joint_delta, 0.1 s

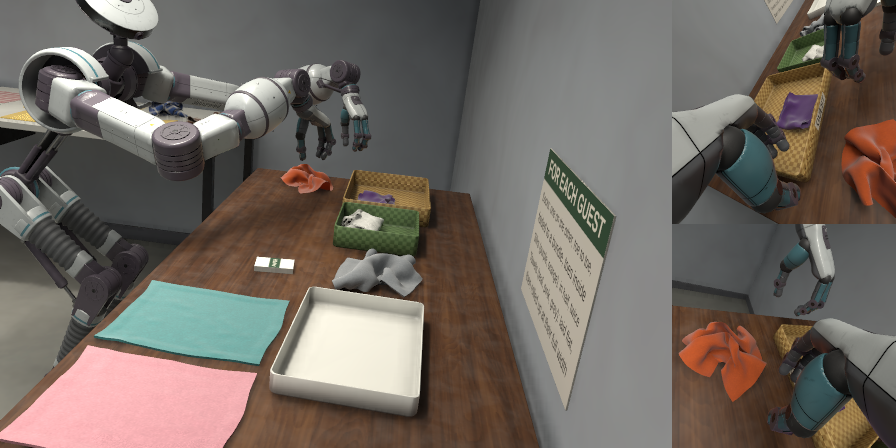R joints 114 30 -66 100 72 -74 17, 777 51 946, 0 0 -100, 64 77 0, 50, tips 21 23 153, 30 93 154, 6 93 155. L joints 108 45 -51 82 85 -78 -20, 878 258 949, 0 0 -100, -64 77 0, 50, tips 21 -23 153, 30 -93 154, 6 -93 154. Torso joints 291. Base. Camera 1087 -1868 1402, -10 94 -33, 99 14 9

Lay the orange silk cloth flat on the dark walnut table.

R499502500502499500503499t500502500i500499500m500498500 L498502501505504499496499t500498500i500501500m500501500 B500500500
